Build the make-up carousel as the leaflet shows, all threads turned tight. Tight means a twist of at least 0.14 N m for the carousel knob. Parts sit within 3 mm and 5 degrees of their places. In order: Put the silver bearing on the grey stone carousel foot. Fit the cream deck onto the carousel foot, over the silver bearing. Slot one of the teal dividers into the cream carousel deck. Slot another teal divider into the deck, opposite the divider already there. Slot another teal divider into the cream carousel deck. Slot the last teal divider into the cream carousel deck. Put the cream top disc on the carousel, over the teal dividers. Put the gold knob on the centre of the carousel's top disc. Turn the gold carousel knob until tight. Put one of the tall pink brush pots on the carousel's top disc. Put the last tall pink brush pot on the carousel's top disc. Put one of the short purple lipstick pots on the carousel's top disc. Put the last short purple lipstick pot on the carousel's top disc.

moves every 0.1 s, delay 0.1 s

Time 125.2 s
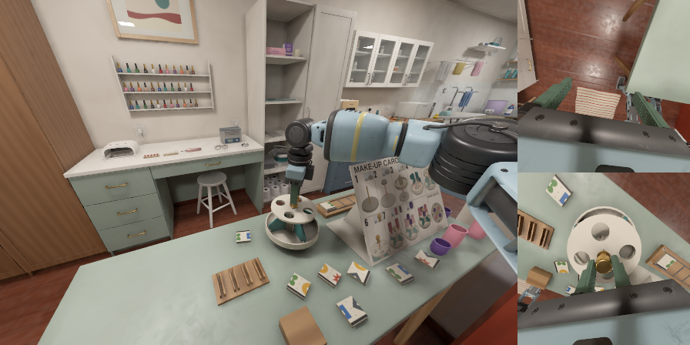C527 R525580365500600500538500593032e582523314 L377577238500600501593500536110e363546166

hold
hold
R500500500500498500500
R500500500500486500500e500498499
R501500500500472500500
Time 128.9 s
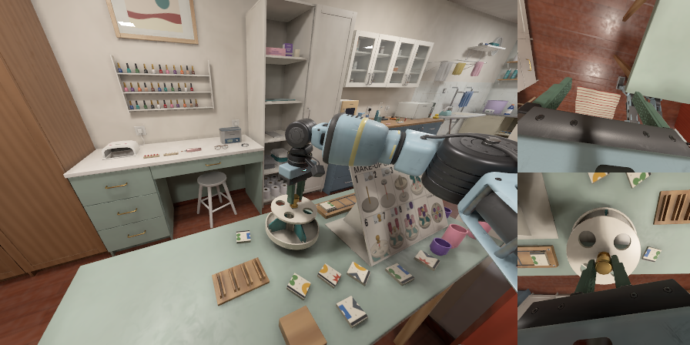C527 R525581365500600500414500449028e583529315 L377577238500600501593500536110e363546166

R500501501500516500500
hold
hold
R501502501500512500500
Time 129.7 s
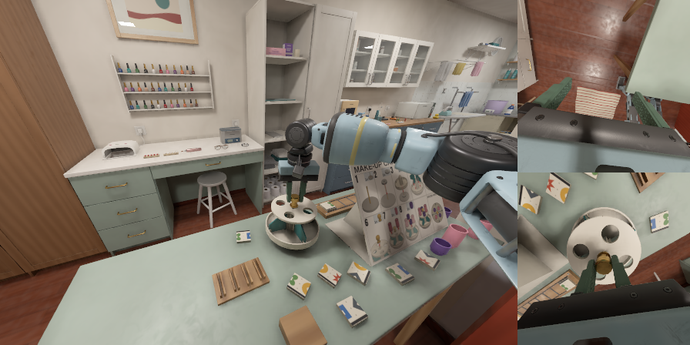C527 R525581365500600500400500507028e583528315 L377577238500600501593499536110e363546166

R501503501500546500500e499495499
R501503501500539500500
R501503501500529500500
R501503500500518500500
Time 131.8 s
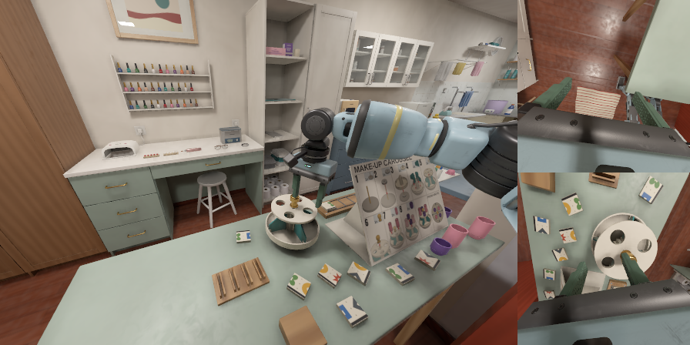C527 R532573351498600498423500564062e594523309 L377577237500600501593499536110e363546166

R549505462496481502500e549517472
R556508476495482502500
R561508489495483502500
R564509500496484501500
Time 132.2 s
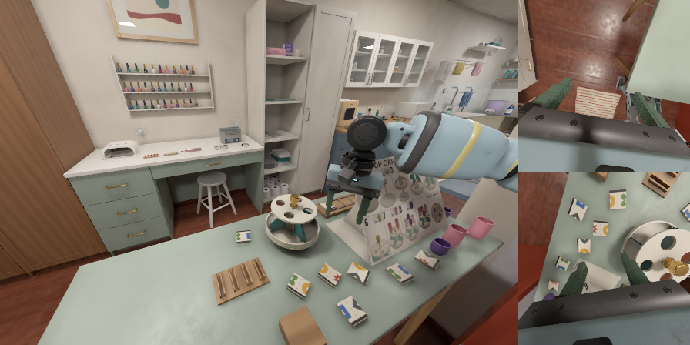C527 R553575337496600492409500542062e615530297 L377577238500600501593499536110e363546166

R564510507496484501500
R563510512496485500500
R562510515497487500500
R562510517497487500500
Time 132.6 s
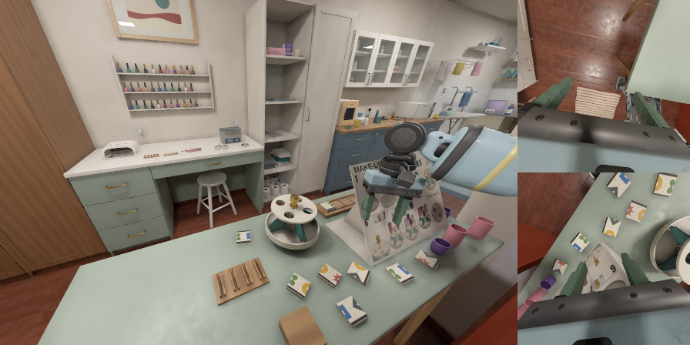C527 R580579340497599486402500520062e626539287 L377577238500600501593499536110e363546166

R563510517497487499500e504504494
R563510516497487499500e502500496
R563510515497488499500
R564510512498488499500
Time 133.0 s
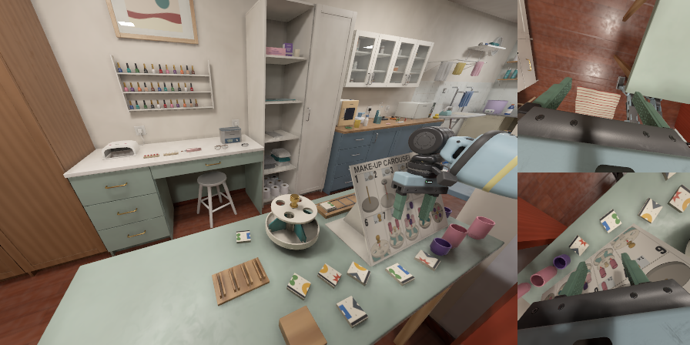C527 R607583347499598481400499501062e628541284 L377577238500600501593499536110e363546166

R565511509498487499500
R565511506497487499500
R563511505497488499500
R558511505498489498500
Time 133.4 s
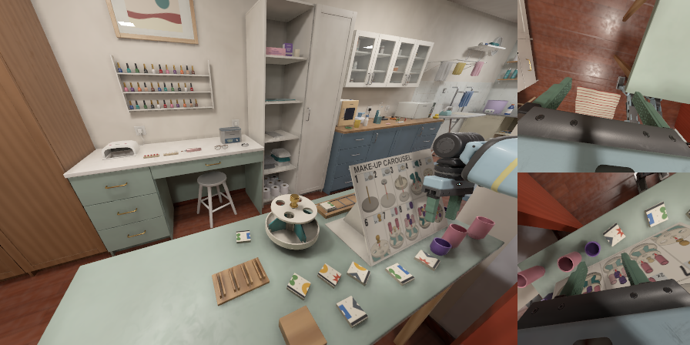C527 R634587350503597477402499483062e627542286 L377577238500600501593499536110e363546166

R549509505499490498500
R534506504499492498500
R519504504499495498500
R510502503
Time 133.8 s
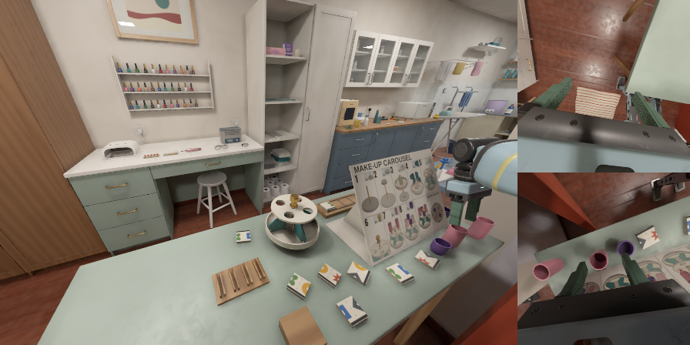C527 R652591352507597475405499470062e622541292 L377577238500600501593500536110e363546166

R505501502
hold
hold
R500500501
hold
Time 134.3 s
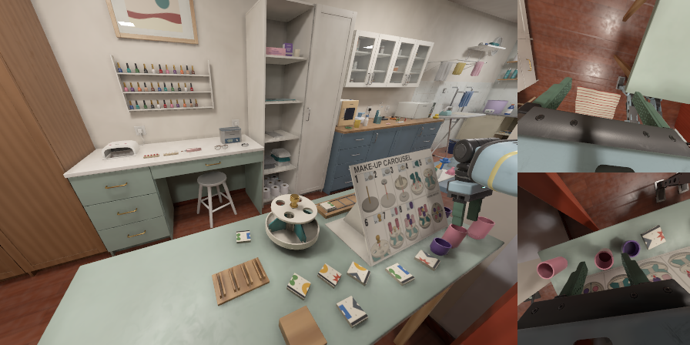C527 R654591352508597475405500469062e620541295 L377577238500600501593500536110e363546166

hold
hold
R500506500
R501514501500499500500e500501500 Le500500501
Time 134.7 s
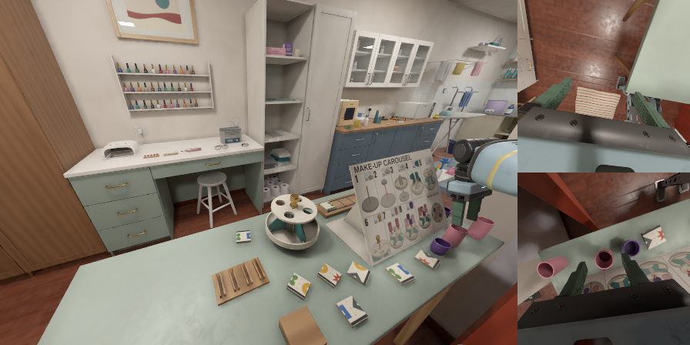C527 R654591353508596475405500469062e620541295 L377577238500600501593500536110e363546166

R501522501
R501524501
R500520500
R500512500
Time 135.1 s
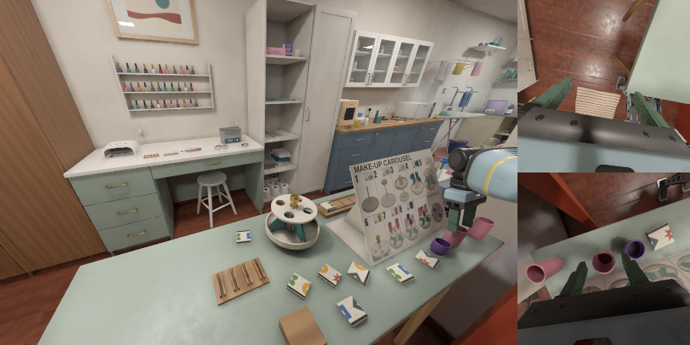C527 R654599353509596475405500468062e619543295 L377577238500600501593500536110e363546166

R500507500
R500504500
R500502501
hold
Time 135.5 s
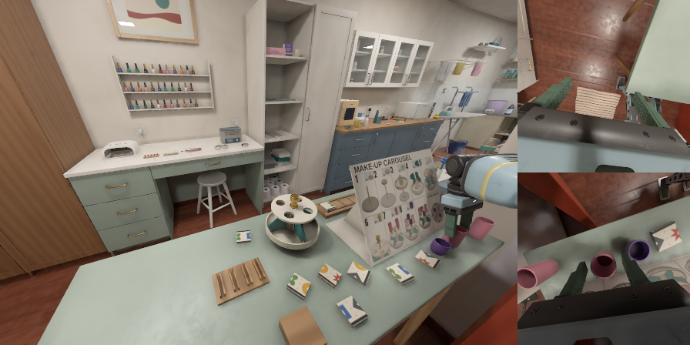C527 R654603353508596475405500468062e620545295 L377577238500600501593500536110e363546166

R500500500
R500500500501500500475
hold
hold
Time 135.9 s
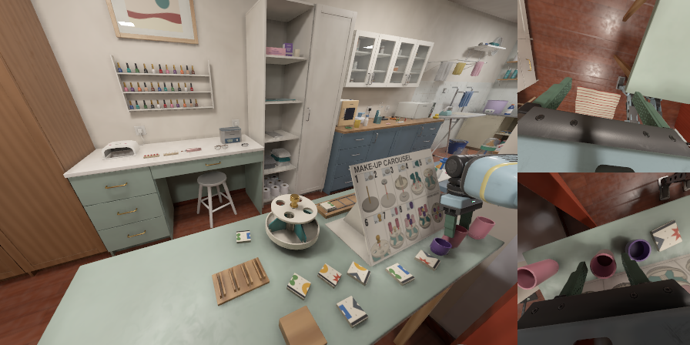C527 R654604353508597476405500468062e620545295 L377577238500600501593500536110e363546166

hold
hold
hold
R500493500
R500485500500502500500
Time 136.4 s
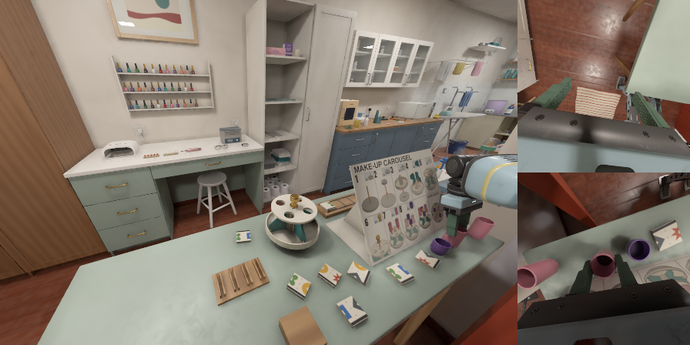C527 R654604353508597476405500468040e620545295 L377577238500600501593500536110e363546166

R497473499500506500500
R491464498499509500500
R480466494499510500500
R471473490500510500500
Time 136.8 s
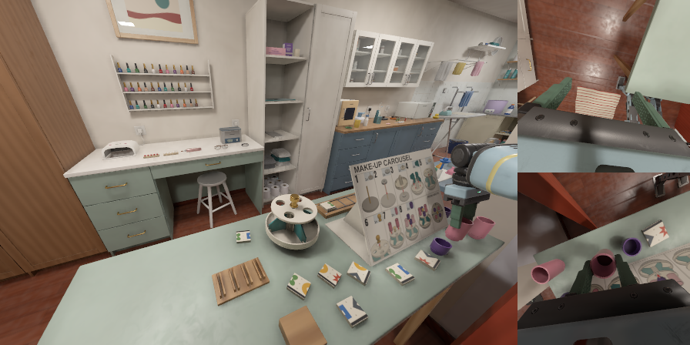C527 R652593353507597475403500476040e620541295 L377577237500600501593500536110e363546166

R463479486500511501500
R453482483500513501500
R445485482499513501500e513504481
R443487483499512501500e508499486
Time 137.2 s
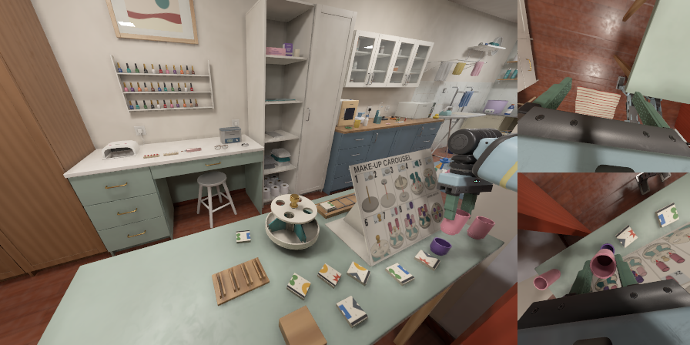C527 R637583347503597475400501492040e628541285 L377577238500600501593500536110e362546166

R442488485499512501500e504496492
R440488486500513501500e501495497
R438488487500513501500e499496502
R436487490499513501500e494497510
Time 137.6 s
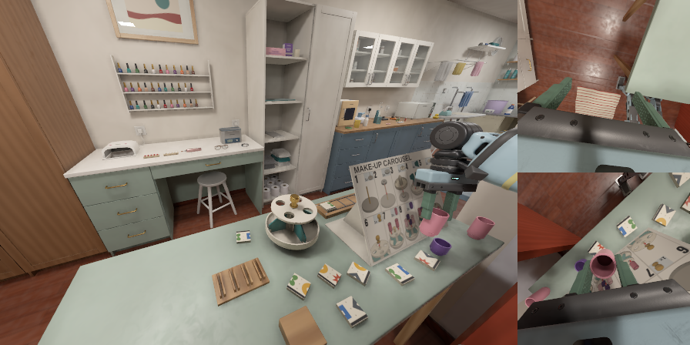C527 R612577341498597475401501511040e630541281 L377577238500600501593500536110e363546166

R436487493499513501500e490496515
R435488496499513501500
R435488499500513501500
R435489505500513500500
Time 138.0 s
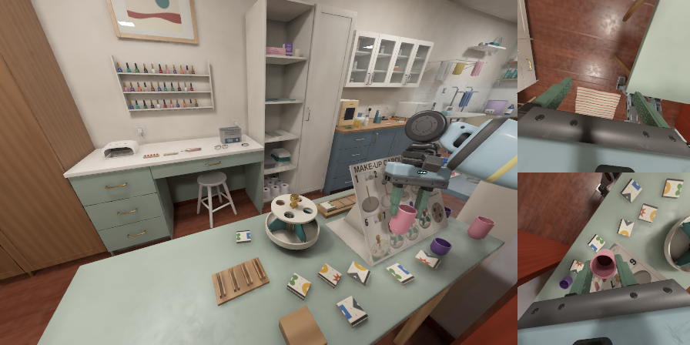C527 R586572337493597476404501529040e627538286 L377577237500600501593500536110e363546166

R435491511500514501500
R439493521499514501500
R443495531500513501500e458481532
R450498541500512500500e453482530
